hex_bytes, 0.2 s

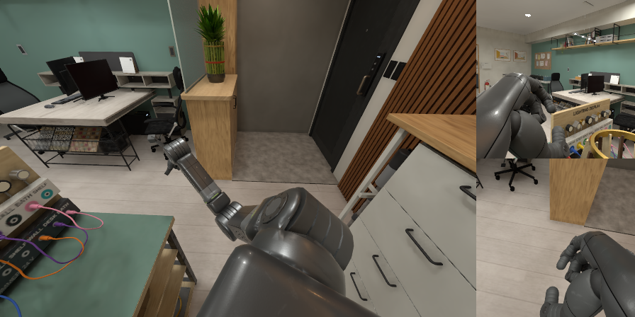R -305 491 539, -52 85 -7, 16 18 97, 15, tips 17 26 106, 17 68 108, 6 43 74, -10 40 66, -22 39 60. L -462 145 -305, -9 49 87, 74 61 -26, 10, tips 17 -29 107, 18 -64 108, 6 -43 74, -10 -40 66, -21 -39 60. Base. Head -61 38. Camera 618, 0 61 79, 100 0 0

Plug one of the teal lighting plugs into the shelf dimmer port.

8047F9801800800800D7E8008008008008008008008008008008008008008008007F67FF7FC800800800E5D80080080080080080080080080080080080080080080081B80575A800800
